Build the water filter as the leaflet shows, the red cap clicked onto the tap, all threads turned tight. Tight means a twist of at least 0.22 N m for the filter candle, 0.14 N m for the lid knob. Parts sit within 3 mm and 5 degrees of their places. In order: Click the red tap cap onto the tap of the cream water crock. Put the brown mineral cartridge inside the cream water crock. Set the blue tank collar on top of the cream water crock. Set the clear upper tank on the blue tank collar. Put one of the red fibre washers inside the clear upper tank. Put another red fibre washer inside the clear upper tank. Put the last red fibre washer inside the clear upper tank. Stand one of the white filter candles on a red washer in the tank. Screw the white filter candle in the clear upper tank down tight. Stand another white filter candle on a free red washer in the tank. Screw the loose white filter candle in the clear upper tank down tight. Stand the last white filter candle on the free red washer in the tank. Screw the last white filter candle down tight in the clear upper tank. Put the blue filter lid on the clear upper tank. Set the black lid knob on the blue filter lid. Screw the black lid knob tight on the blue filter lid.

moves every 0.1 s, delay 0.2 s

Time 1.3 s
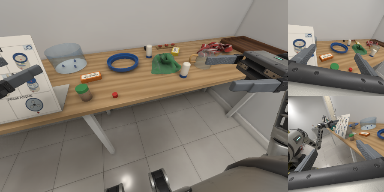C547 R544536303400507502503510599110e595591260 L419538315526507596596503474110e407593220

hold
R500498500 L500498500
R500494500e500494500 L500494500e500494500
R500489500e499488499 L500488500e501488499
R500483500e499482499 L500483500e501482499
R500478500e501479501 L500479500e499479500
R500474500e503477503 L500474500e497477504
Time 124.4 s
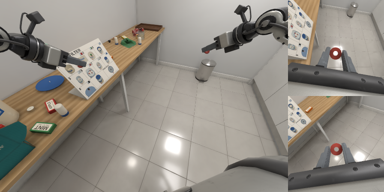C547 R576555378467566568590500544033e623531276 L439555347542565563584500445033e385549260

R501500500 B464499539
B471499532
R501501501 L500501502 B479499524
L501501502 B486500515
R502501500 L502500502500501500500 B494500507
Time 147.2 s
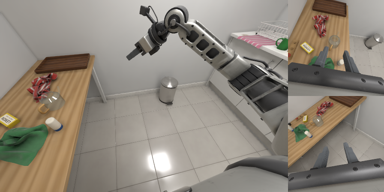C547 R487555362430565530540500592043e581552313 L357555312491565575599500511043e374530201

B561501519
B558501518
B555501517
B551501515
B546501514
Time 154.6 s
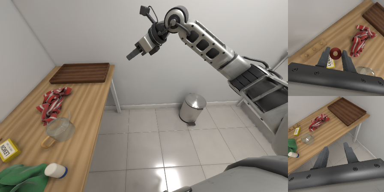C547 R487555362430565530540500592043e581552313 L333584294463575555580496560033e375528197

L531457524504518503500
L531457524504519503500
L529461522504518504500
L522478517504515503500
L513495510503512501500
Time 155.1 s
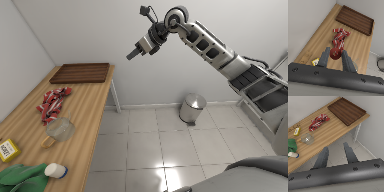C547 R487555362430565530540500592043e581552313 L352558309482568571597499525033e374529198

L505502504502506500500
hold
hold
L500500500500500500500
hold
hold
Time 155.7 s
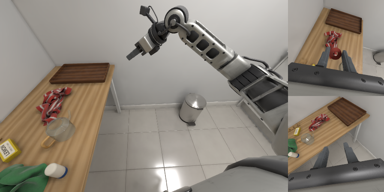C547 R487555362430565530540500592043e581552313 L357555312491565575599500511033e374530200

B497500499
B491500497
B484500494
B478500492
B471500490
B465500488
B459501486
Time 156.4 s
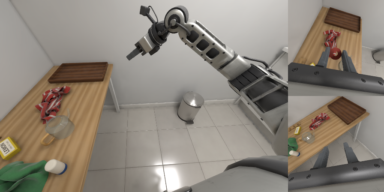C547 R487555362430565530540500592043e581552313 L357555312491565575599500511033e374530200

B454501485
B449501483
B445501481
B441501479
L501500500 B438501478
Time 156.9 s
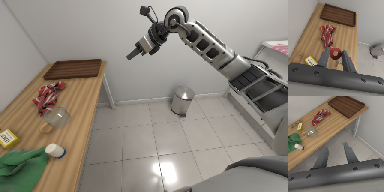C547 R487555362430565530540500592043e581552313 L357555312491565575599500511033e374530200

B435501477
R501500500 B432502476
B430502476
B428502476
B428501475
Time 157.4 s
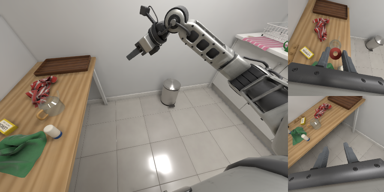C547 R487555362430565530540500592043e581552313 L357555312491565575599500511033e374530200

B428501475
B429502475
B430502476
L499500500 B432502476
B434501477
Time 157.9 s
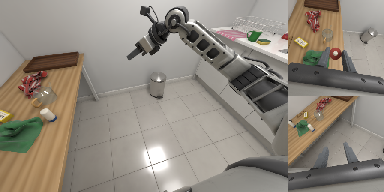C547 R487555362430565530540500592043e581552313 L357555312491565575599500512033e373530201

B437501478
B440501480
R499500500 B444501481
B449501482
L499500500 B454501484
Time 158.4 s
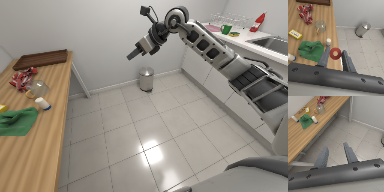C547 R487555362430565530540500592043e581552313 L357555312491565575599500512033e373530201

R499501501 L499501500 B459501486
B464500487
B470500489
B477500492
B483500495
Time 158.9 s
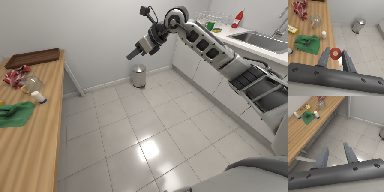C547 R487555362430565530540500592043e581552313 L357555312491565575599500512033e374530201

B490500497
B495500498
L500500501 B494500501
B485500505
B473500508
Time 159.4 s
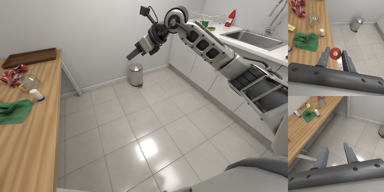C547 R487555362430565530540500592043e581552313 L357555312491565575599500511033e374530201

B463500511
B454499513
B446499516
B440499517
B436499519
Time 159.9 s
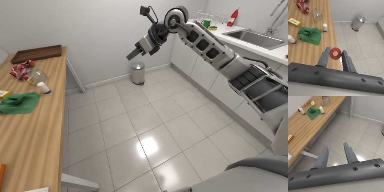C547 R487555362430565530540500592043e581552313 L357555312491565575599500511033e374530200

B434499519
B434499520
B436499519
B440499518
B445499516
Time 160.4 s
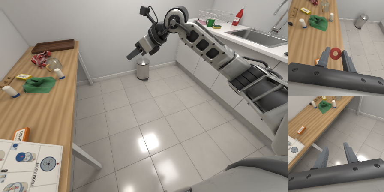C547 R487555362430565530540500592043e581552310 L357555312491565575599500511033e375530196

B451499515
B459499512
B469500509
B480500506
B490500503
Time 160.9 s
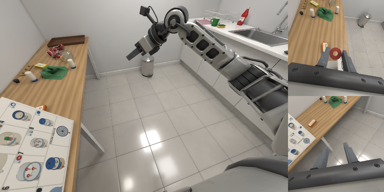C547 R487555362430565530540500592043e581552314 L357555312491565576599500511033e374530201

B497500504
B499500512
B498500524
R499499499 L499500498 B495500536
B493500545
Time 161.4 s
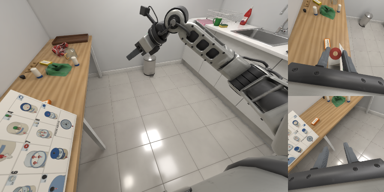C547 R487555362430565530540500592043e581552313 L357555312491565575599500512033e374530200

R499499499 B492500554
R499500500 L500500499 B492499562
L499500499 B491499568
B490499573
B490500576
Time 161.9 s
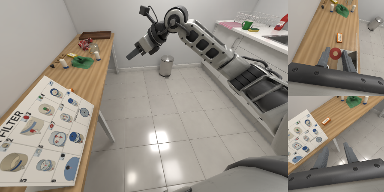C547 R487555362430565530540500592043e581552313 L357555312491565575599500512033e374530200

R499500499 B490500577
B490499576
L500500500 B490499575
B490499571
B491500565
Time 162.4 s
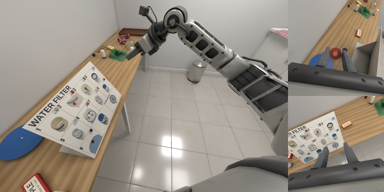C547 R486555362430565530540500592043e581552313 L356555312491565575599500511033e374530200

B492500558
R501500500 L501500501 B494500550
B495499541
R502500501 B496499531
L501500501 B497500520
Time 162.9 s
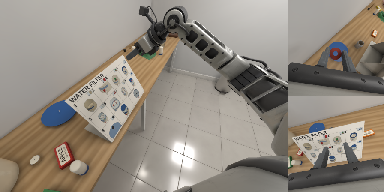C547 R487555362430565530540500592043e581552313 L356555312491565575599500511033e374530200

hold
R501500500 L500500502
hold
hold
hold
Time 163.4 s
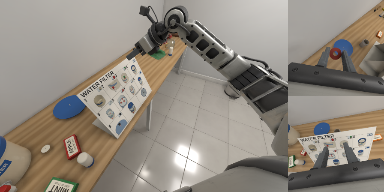C547 R487555362430565530540500592043e581552313 L357555312491565575599500511033e374530200

L500497492498504500500
L500495484496509500500
L500494477494513500500
L500496472493516500500
L500501470493517500500
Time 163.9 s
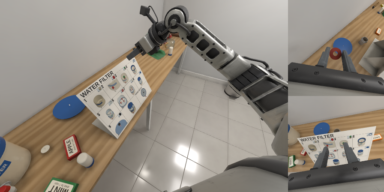C547 R487555362430565530540500592043e581552313 L357554309496567574600500505033e374529199

L500507469493517501500
L500512470493517502500
L499515471493517502500
L500519474493517502500
L500522477493517502500
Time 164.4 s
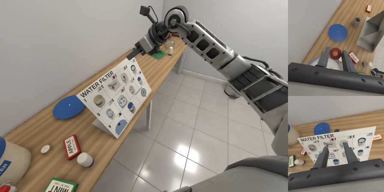C547 R487555362430565530540500592043e581552313 L356556293516576563597501474033e376524193

L499525480494517503500
L500527482494516503500
L500524485494514503500
L499518489496511503500
L500510494498506502500
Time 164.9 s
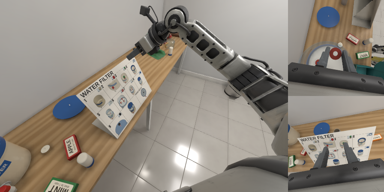C547 R487555362430565530540500592043e581552313 L356568280530584546584500445033e376524193

hold
hold
hold
L500506501
L501514501
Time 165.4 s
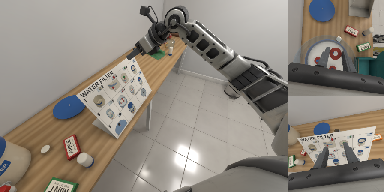C547 R487555362430565530540500592043e581552313 L356573277532586539578500437033e376525194

L501524501
L500532501
L500536500
L500536500
L500535500
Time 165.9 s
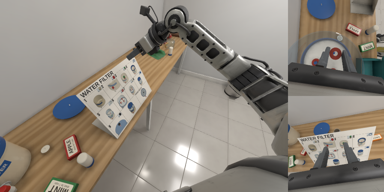C547 R487555362430565530540500592043e581552313 L356585278532586539578500437033e375526195

L500533500
L500521500
hold
hold
hold
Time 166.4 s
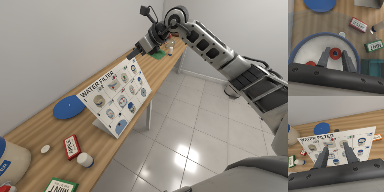C547 R487555362430565530540500592043e581552313 L356600278532586539578500437033e374530198

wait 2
L500505500
L500509500
L500511501
L500509500
L500506500
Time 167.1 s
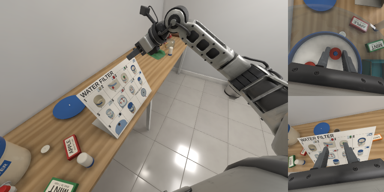C547 R487555362430565530540500592043e581552313 L356602278532586539578500437033e374530198

L500502500
hold
hold
L500500500499500499510
L500500500500500499509
L500500500500500500500
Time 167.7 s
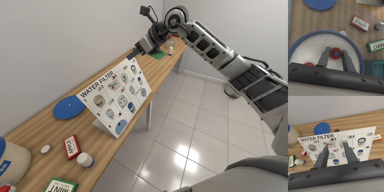C547 R487555362430565530540500592043e581552313 L356605278532586539578500437033e374531199

hold
hold
hold
L500486501
L500472501
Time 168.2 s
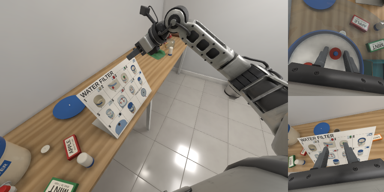C547 R487555362430565530540500592043e581552313 L356605278532587538578499437042e374532199

L500459499
L501452499
L503450500
L510453501499502501500
L525467501497505503500
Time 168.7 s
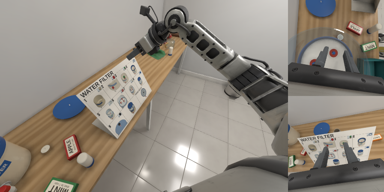C547 R487555362430565530540500592043e581552313 L357585278532587539578499437042e375527196

L541482500495508504503
L548497500495509505500
L548508501495510506505
L545521501495510506500
L540530501495510506505
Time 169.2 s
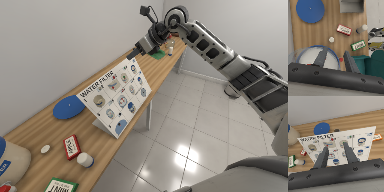C547 R487555362430565530540500592043e581552313 L375574278529591529570500428049e376523192

L538535501495509506500
L536536501496509506505
L536536500496509506500
L536536500496509506505
L536535501496509506500e497528525
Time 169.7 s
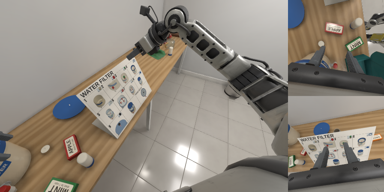C547 R487555362430565530540500592043e581552313 L397591278521596516555501417060e374529198

L536535501496509506503
L537532501496509507500
L540530500496509507500
L543525502497510507500
L544520502497509507500
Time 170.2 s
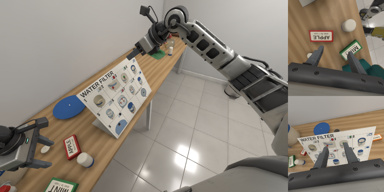C547 R487555362430565530540500592043e581552313 L417610279511599505540500408068e374545212

L538515501498508506500
L529511501499506505500
L516506501
hold
hold
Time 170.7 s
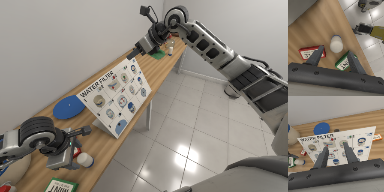C547 R487555362430565530540500592043e581552313 L437619279500600500526500404068e382564231

hold
L499511500
L499521499
L500522499
L500519500500501500500
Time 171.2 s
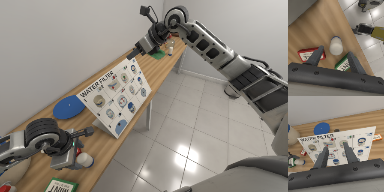C547 R487555362430565530540500592043e581552313 L437622279500600500527500404068e383565232

L500517500
L500514500
L500508500
hold
hold
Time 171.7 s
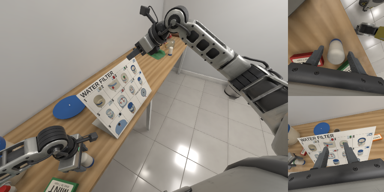C547 R487555362430565530540500592043e581552313 L437632279500600500526500403068e384568230

hold
L500499501500500500460
L501499501500500500460
L501500500500500500460
L500500500500500500460
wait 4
L497487500501497500500
L494473501503494499500
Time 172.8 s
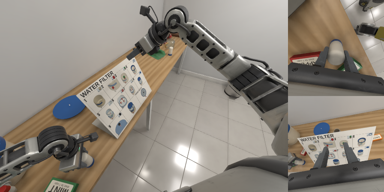C547 R487555362430565530540500592043e581552313 L437632279500600500526500403041e384568231

L490463501505489497500
L486458501506485496500
L484455502507484496500
L484455502507484496500
L484455501507483495500
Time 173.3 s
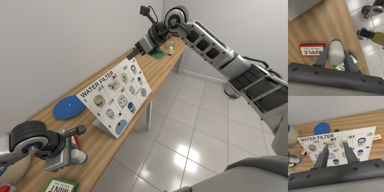C547 R487555362430565530540500592043e581552313 L433617280503600507541505409041e379561225

L483455501507483495500
L483455502507484496500
L483455502508484496500
L482456502507483496500
L481457502507483496500
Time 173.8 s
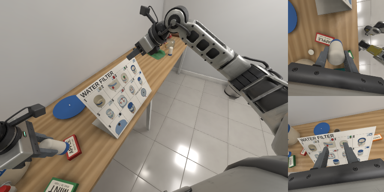C547 R487555362430565530540500592043e581552313 L424592281507597523568512427041e374544213

L477461501506483496500
L472466500504483496500
L467471500503482497500
L463476500502482497500
L459482499500482497500
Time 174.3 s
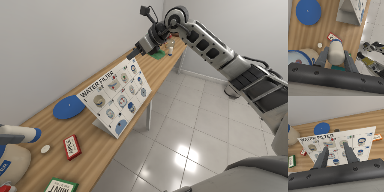C547 R487555362430565530540500592043e581552313 L412570281505593536588513454041e374529199

L454487498499482498500
L451493498497482498500
L449497497496482498500e500502500
L448500497495482498500
L448501497495482498500
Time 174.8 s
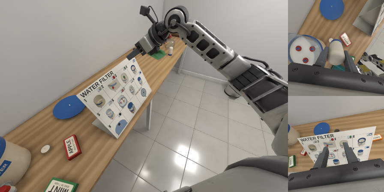C547 R487555362430565530540500592043e581552313 L388561281498593536599507487041e377522191

L450502496494482498500
L452503496493483497500
L454504497492484496500
L456505497491485496500
L458505497490485496500e494519536
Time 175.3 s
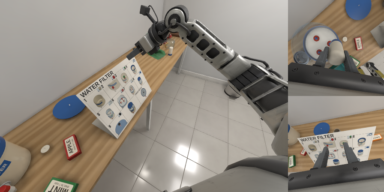C547 R487555362430565530540500592043e581552313 L360561279493597524598502520041e375527197

L461508496489486495500e497516539
L467516497490488496500
L475525498492490497500
L486527499
L495525500499498500500
